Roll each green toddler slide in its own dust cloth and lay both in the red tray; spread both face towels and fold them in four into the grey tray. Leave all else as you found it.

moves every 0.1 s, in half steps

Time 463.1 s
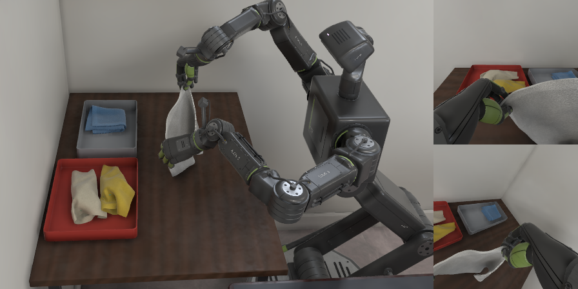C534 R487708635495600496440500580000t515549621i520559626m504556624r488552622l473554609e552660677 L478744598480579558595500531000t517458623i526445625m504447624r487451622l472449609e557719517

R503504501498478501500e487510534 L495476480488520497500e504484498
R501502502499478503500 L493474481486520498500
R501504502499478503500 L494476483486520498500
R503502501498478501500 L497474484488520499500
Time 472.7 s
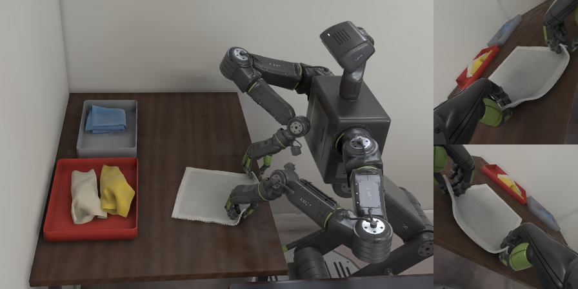C534 R547777617490600500401490497010t515535624i521561625m504559624r488561622l472562609e527700666 L533776568492599505588510453009t515465624i521441625m504440625r487441621l472440609e605726493

Rt500488502i499506500m500510501r500506500l501506500 L499496503t500510501m500494500r500493500l500493500
R499496503t500493501i499508500m500511501r500506500l501507500 L501494502t500507500i500493500m500494500r500492500l500492500
R501494502t500496500i500509500m500511500r500506500l500506500 L501494502497500499500t500504500i500495500m500496500r500494500l500494500
R501494502499500498500t500496500i500510500m500510500r500506500l500506500 L501494502t500505500i500494500m500494500r500493500l500492500
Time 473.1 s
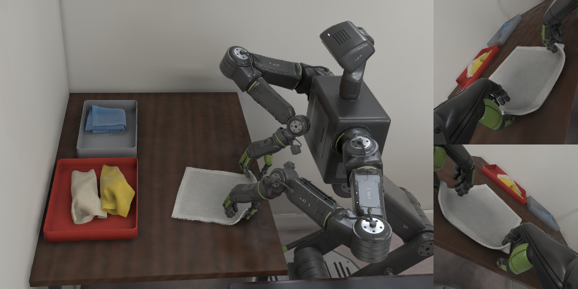C534 R547776617491600500400491497032t515525625i521571625m504573625r488568622l472571609e527699666 L533775568492600504588509453026t515474624i521432625m504433625r487432621l472430609e604726493

R501494502t500495499i500508499m500508499r500506500l500505500 L501494502499500498500t500505500i500495500m500495500
R499490503t500494500i500504500m500502500r500506500l500506500 L501490502t500507500i500494500m500493500r500494500l500493500
R501486502t500493500i500503500m500501500r500507500l500507500 L499486503502498499500i500495500
R501482502499500498500t500494500m500501500r500506500l500506500 L499480503t500507500i500493500m500493500r500493500l500494500
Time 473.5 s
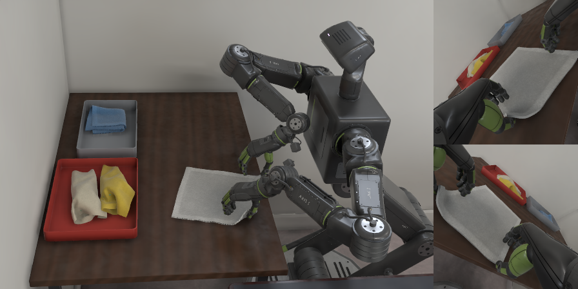C534 R547774617491600500400491497044t515519624i521577625m504578625r488575622l472577609e527698668 L533773568493600505588509453039t515480624i521426625m504426625r487426622l472423609e604726493

R499480503t500493500i500504500m500504500r500506500l500506500 L499478503499498498500l500495500
R497476503499500498500t500494500i500504500m500504500r500506500l500505500 L499476503499496498500t500507500i500493500m500493500r500493500l500494500
R499474503t500495500i500505500m500504500r500505500l500505500 L499474503l500495500
R499478503497500499500t500496500m500504500r500504500 L499476503501498497500t501505500i500495500m500495500r500495500l500496500
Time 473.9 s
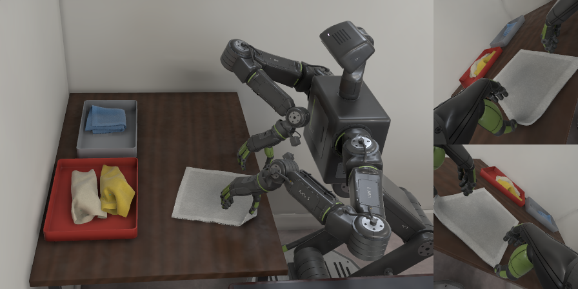C534 R546769618493600499400493497057t515511624i521583625m504582625r488583622l472586609e528695671 L533768568494600505589508455055t514488624i521418625m504418625r487417622l472415610e602725493

R499484503l500502500 L499482503l501497500
R501490502
Lt500501500
hold
hold
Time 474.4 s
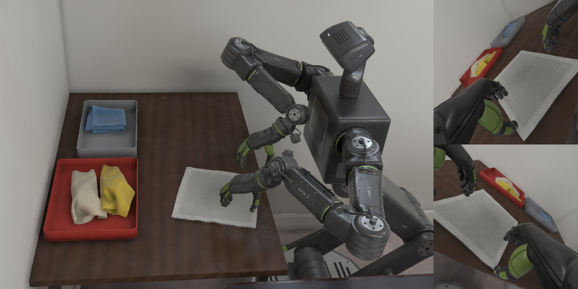C534 R546767618493600498400493497060t515509624i521584625m504585625r487585622l472587609e528694673 L532766568495600505589507455060t515491624i521416625m504415625r487415622l473413610e602724493

R486490504i500501500l501501500 L486488504500498500500t500501500
R470480507497500499500t500498500i500503500m500502500r500502500 L468478506500496500500t500502500i500498500m500498500r500498500l500498500
R451470509l500502500 L449470508501492497500e450490510
R439468510497500497500t500497500m500502500r500503500 L439466510503490497500t500502500i500498500m500498500r500497500l500498500e442486513
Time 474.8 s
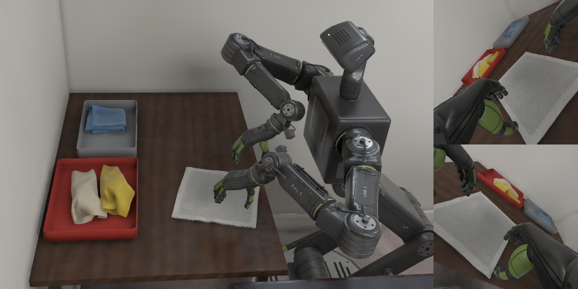C534 R540764618494600497400494497063t515508624i521586625m504586625r487586622l473589609e528693680 L526763569495600506591507458063t515492624i521414625m504414625r487414622l473411609e595724495

R433474511497500497500i500501500l500501500 L436474510503490497500e440490519
R433486511495500498500r500501500 L437486507503492497500i500499500m500499500r500499500
R432496509 L439496506503492497500t500501500
R427502509497502497500 L441502505501490497500
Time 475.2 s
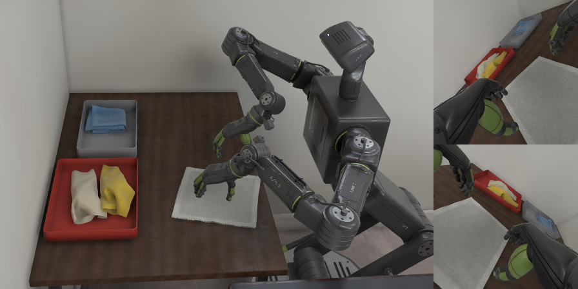C534 R525761620496600494400495497066t515506625i521587625m504587625r487588622l472590609e529694694 L512759571498600508593504465065t515493624i521413625m504413625r487412622l473412610e583723499

R425508508496502495500 L443508504501490497500
R425514508497502497500 L443512504503490497500
R429516508495502498500 L445518505502490495500
R435520508495502498500 L449522504500490496500
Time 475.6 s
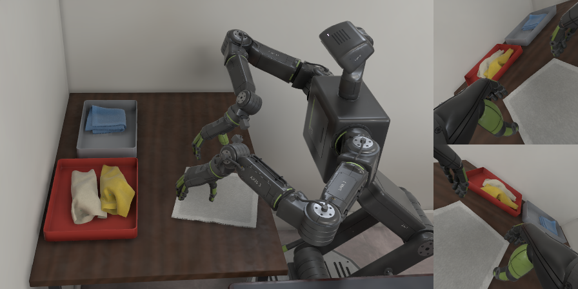C534 R510763621499600492400498499066t515506625i521587625m504587625r487588622l472590609e529700701 L501762571501600510596502471066t515494624i521413625m504413625r487412622l473412610e573724504

R442528509497504497500 L453528504501492497500
R452536506498504496500 L459534506501494497500e472506520
R465538505 L469538505499496498500e477508517
R480532505499502498500 L480532505
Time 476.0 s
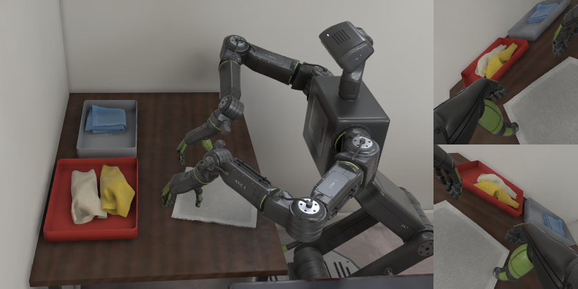C534 R497772623501600490400502501066t515506625i521587625m504587625r487588622l472590609e528705702 L490770572504599510597498477066t515494624i521413625m504413625r487412622l473412610e567726508

R493518503 L491518504500498500500
L498504501
R503498501
hold
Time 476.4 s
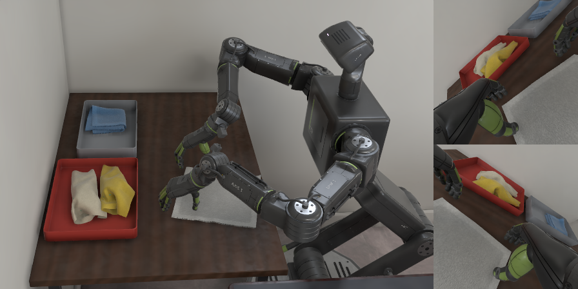C534 R496774623502599490400502502066t515506625i521587625m504587625r487588622l472590609e527707702 L488773573504599510597498477066t515494624i521413625m504413625r487412622l473412610e566728509

hold
hold
R501506502 L499506503
R502514504 L497516503
R502522504 L495522504
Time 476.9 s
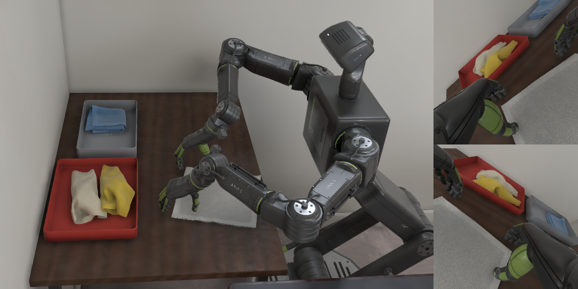C534 R496776623502599490400502502066t515506625i521587625m504587625r487588622l472590609e527708702 L488775573504599510597498478066t515494624i521413625m504413625r487412622l473412610e566728509

R502522504 L495522503
R503518501 L496518502
R503512501 L501512502
R501506502 L503506501
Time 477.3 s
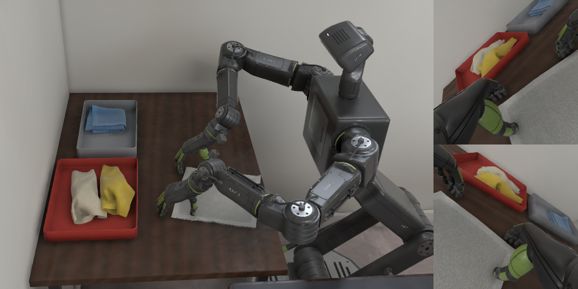C534 R496780623502599490400502502066t515506624i521587625m504587625r487588622l472590609e526710702 L487779573504599510597498477066t515494624i521413625m504413625r487412622l473412610e565730510

R501504502
Rt501500500m500501501 L503506501
hold
Rt501501500
Lm501499501
Ri500498500m500500501r500497500l500498500 L503504501t500498500i500501500m500500501r500505500l499502500
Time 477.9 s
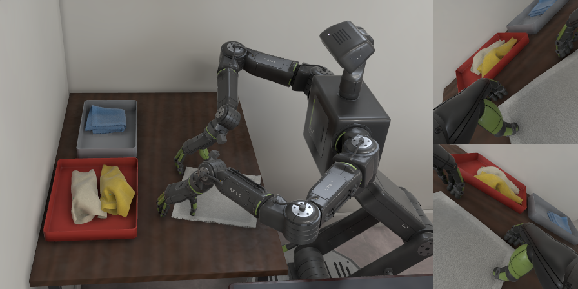C534 R496780623501599490400501502066t515506624i521587625m504586625r487588622l472589609e526711702 L487779573503599510597499477066t515494624i521413625m504413625r487412622l473412610e565731510

Rt500502500i500499501r500499500l500499500 Lt500499500r500501500l499498499
R503504503 Lt500498500
Rt500503500i500498500m500499500r500494500l500494500 Lt500497500i500502500m500501500r500504500l500502499
Rt500509500i500494500m500497500l500494500 Lt500490500i500505500m500503500l500503499
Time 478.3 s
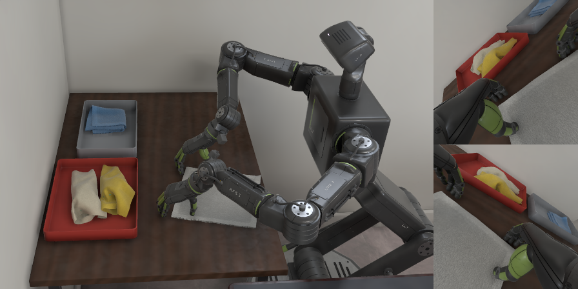C534 R496780623501599490400501502064t515507624i521584626m504586625r487583622l473584610e526711702 L487779573503599510597499477063t515493624i521415625m504414625r487416622l473417611e565731510

Rt501517499i500491499m500495499 L505504502t501483499i500509500m500505500r500505500
Rt501517499i500491500m500494500r500497500l500498500 Lt500499500i500499500m500502501r500498500l499496499
Rt501515498i500491499m500492500r500495500l500496500 L504504500t500503500i500499500m500503501r500499500l499497499
R503504501t500508499m500493500r500493500l500493500 Lt499507500m500503501r500499500
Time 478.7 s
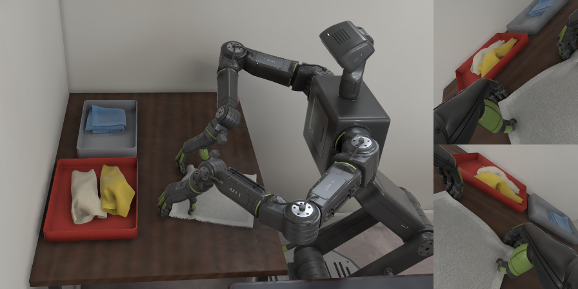C534 R496780623501599490400502502037t516525623i521573625m504580625r487577622l472579609e526711702 L487779573503599510597499477055t515487624i521417625m504416625r487417622l472415610e565731510

R504504500t500502500i500497500l500495500 L506506499t499500500i500501500m500501500r500505500l500502499
Rt499495501i500503500m500498500r500501500l500501500 Lt500493500i500504500m500501500l500505500
R505502502t499489502i500507501m500502501r500506500l500506500 Lt501487499i500506500m500503500l500504500
Rt499488501i500508500r500507500l500507500 Lt501484498i500507500m500505500
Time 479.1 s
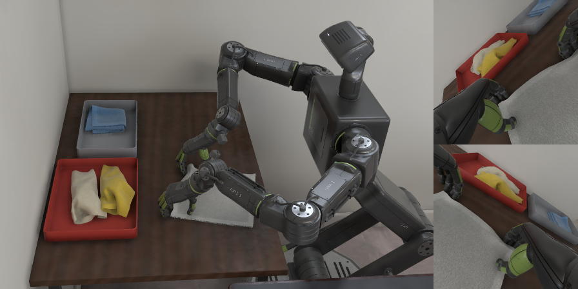C534 R496780623501599490400501502039t516523624i521575625m504578625r487577622l472579609e526711702 L487779573503599510597499477049t515483624i521421625m504415625r487421622l472420609e565731510

Rt499488501m500503501r500504500 Lt500489499r500502500l500502500
Rt499490500 Lt500496500i500503500m500505500r500504500l500504500
Rt499492500m500503500 Lt500501500m500505500r500505500l500505500
Rm500504501 Li500501500m500505501r500505500l500505500
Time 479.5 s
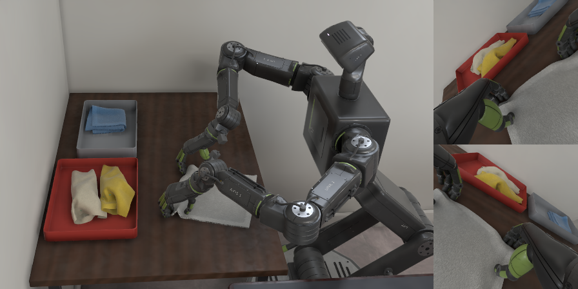C534 R496780623502599490400502502053t515512624i521580625m504579625r487581622l472583609e526711702 L487779573503599510597499477035t516473623i521426625m504419625r487425622l472424609e565731510

Rt500504500i500498500m500500501r500494500l500493500 Lt499503501r500503500l500502500
Rt501512499i500495500m500498500 L506504499t499506501i500498500m500502500r500498500l500498500
R503504501t501520498i500492500m500496500 Lt499509501i500496500m500501500r500494500l500494500
Rt501521497i500491499m500494499r500498500 Lt500510501i500496500r500493500l500494500
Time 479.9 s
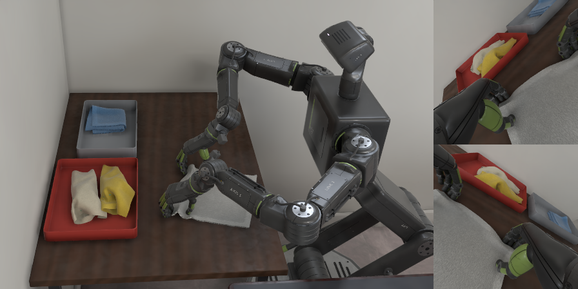C534 R496780623501599490400502502041t516521624i521576625m504578625r487575622l472576609e526711702 L487779573503599510597499477040t515478624i521424625m504421625r487425622l472423609e566731510

Rt500511498i500494499r500496500l500497500 Lt500509500i500497500r500496500
Rt500503500i500497500m500494500r500494500l500495500 Lt500507500
R505502502t500498501m500497501r500496500l500496500 Lt500503500i500501500m500503500r500502500l500501500
Rt499493502i500503501m500500501r500501500l500501500 Lt500496500m500501500r500505500l500505500
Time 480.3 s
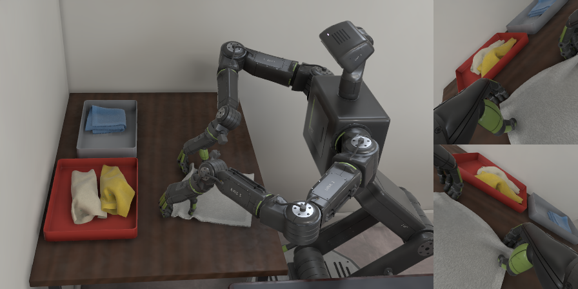C534 R497780623501599490400501502025t516531622i521570625m504573625r488570622l472572609e526711702 L487779573503599510597499477048t515485624i521422625m504421625r487422622l472420609e566731510

Rt499487502i500506501m500503501r500506500l500506500 Lt500488499i500505500m500502500
Rt499487502i500506501m500504501r500507500l500507500 Lt501482498i500507499m500503500
Rt499488501i500504500m500504501 L504504500t501484498i500507499m500504500r500502500
Rt499490501m500504501 Lt500493499m500505500r500503500l500503500
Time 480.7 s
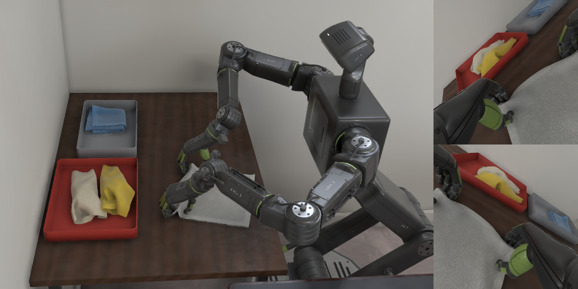C534 R497780623502599490400502502041t515520624i521576626m504574625r487577622l472579609e526711702 L487779573503599510597499477027t516468622i521430624m504423625r487427622l472424609e566731510

Rt500491501m500504501 Lt499500500r500505500l500504500
Rt500493500m500504501 Lt499503501m500504500l500505500
Rt500496500i500498500m500502501r500498500l500498500 L504504500t500504501m500502500l500502500
Rt500504500m500500501r500494500l500494500 Lt500507502i500498501r500498500l500498500
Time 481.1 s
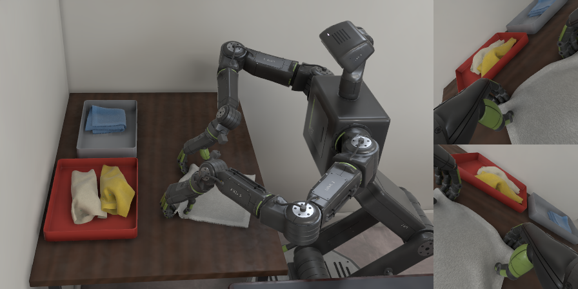C534 R497780623502599490400502502046t515515624i521576625m504575625r487576622l472578609e526711702 L487779573503599510597499477027t516470623i521430624m504426624r487431622l472429609e566731510

R504504500t500513499i500495500m500498500 Lt500510502i500496501m500499501r500495500l500495500
Rt501521496i500492498m500496499 Lt499510501i500495501r500494500l501494500
Rt501520496i500492499m500494499r500498500l500498500 L504504500t499510501i500497500
Rt501510498r500496500l500496500 Lt499509501
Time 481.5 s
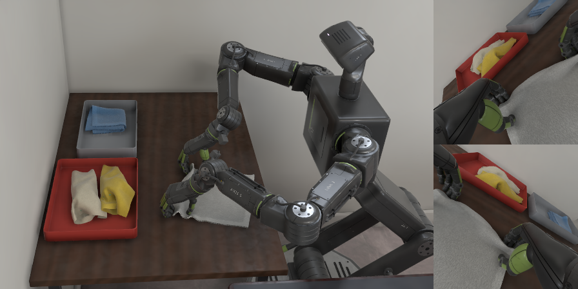C534 R497780623501599490400502502020t516535621i521567624m504572624r487571622l472573609e526711702 L488779573504599510597499477038t515479624i521426625m504426625r487425622l473423609e566731510

Rt500500501i500499501r500495500l501496500
Rt499496502m500497501r500495500l501495500 Lt500506500m500499501
Rt499495502i500501500m500498501r500498500l500498500 Lt500497499i500501500m500500501r500506500l500506500
Rt499492502i500503500m500500501r500502500l500502500 Lt500491499i500504500m500501500
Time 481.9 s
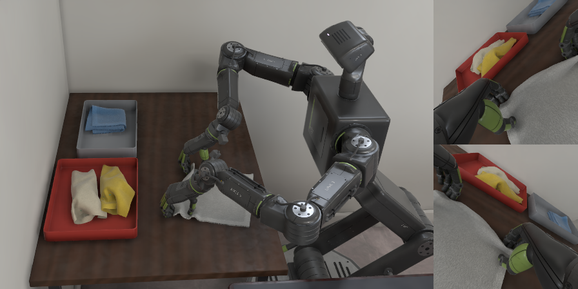C534 R497780623501599490400501502021t516533623i521567625m504569625r487566622l472568609e526711702 L488779573504599510597499477040t515481624i521426625m504426625r487428622l473426609e566731510

R505502502t499489502i500505501m500503501r500506500l500506500 Lt501484497i500506499m500503499
Rt499489501r500507500l500507500 Lt501482496i500508498m500505499
Rt500490501i500503500m500503500 L504504500t501490498i500505499r500502500l500502500
Rt500491501m500503501 Lt500499500i500501500r500502500l500502500
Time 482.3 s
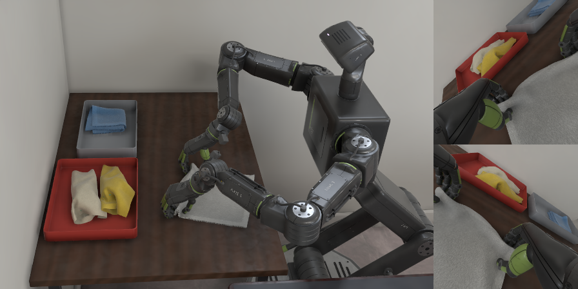C534 R497780623502599490400502502034t515523624i521572625m504571625r487573622l472575610e526711702 L488779573504599510597499477017t516464621i521434624m504430624r487431622l473429609e566731509

Rt500493501m500503501 Lt499504502i500499501r500503500l500503500
Rt499494501m500503501 Lt499505502m500501501r500503500l500503500
Rt500503500i500499500m500501500r500494500l500494500 L504502500t500505502i500499501r500501500l500502500
Rt500510498i500496499m500498499 Lt500507502i500498501m500500501r500498500l500498500
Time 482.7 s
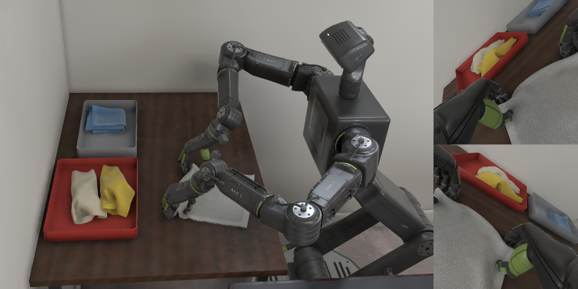C534 R497780623502599490400502502037t515521625i521572625m504572625r487570622l472572610e526711702 L488779573504599510597499477022t516468623i521432625m504430625r487434622l473432609e566731509

Rt501517497i500493499m500496499 Lt500509502i500497501m500499501r500495500l500495500
Rt501517496i500493499m500496499 L504504500t499509501r500495500l500495500
Rt500510498m500497500r500499500l500499500 Lt499508501
Rt500501500m500498500r500497500l500497500 Lt499507501
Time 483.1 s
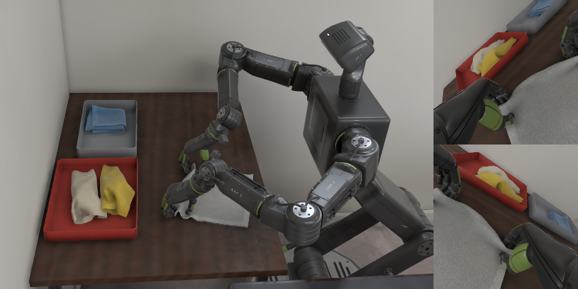C534 R497781623502599490400502502015t516537621i521565624m504568624r487567622l472569610e526711702 L488779573504599510597499477029t515474624i521430626m504430625r487429622l473427609e566731509

Rt499496502i500500501m500498501l500496500 Lt499506501m500499501
Rl500498500 Lt500502501i500502500m500501501r500502500l500502500
R504502500t499493502i500502501m500500501r500501500l500501500 Lt500501500
Rt499491502m500500501r500503500l500503500 L507506501t500495499i500504499m500501500r500507500l500507500
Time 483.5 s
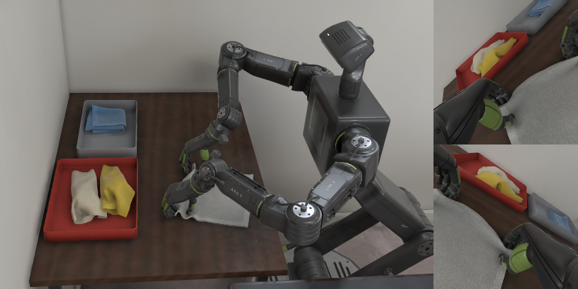C534 R497780623501599490400501502018t516533623i521566625m504567625r487565622l472567610e526711702 L488779573504599510597499477030t515476624i521431626m504430626r487430622l472429609e566730509

R505502502t499490502 Lt501486497i500508498m500504499r500507500
Rt499490502 Lt502479494i499511497m500506498
Rt499492501 L504504500l500502500
Rt500497501r500497500l500497500 Lt501489496i500506498m500504499r500502500l500503500
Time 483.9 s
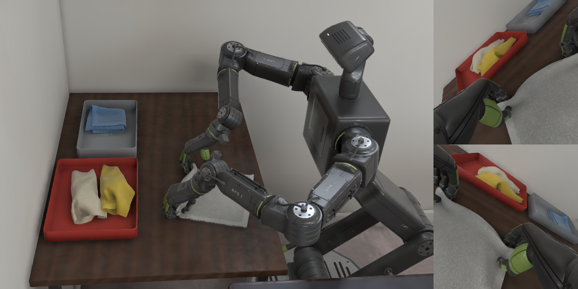C534 R497780623501599490400502502025t515527624i521567625m504567625r487568622l472569610e526711702 L488779573504599510597499477006t516459620i520441623m504435624r487437622l472434609e566731509

R504504500t500506499i500497500m500498500r500494500l500495500 Lt500495499i500504499r500502500
Rt501515497i500493499m500497499 Lt500497500i500503500r500503500l500502500
Rt502521494i500490497m500495498 Lt500500501i500502500m500501501l500502500
Rt502519493i500490497m500494498r500498500l501498500 Li500503500r500503500l500502500
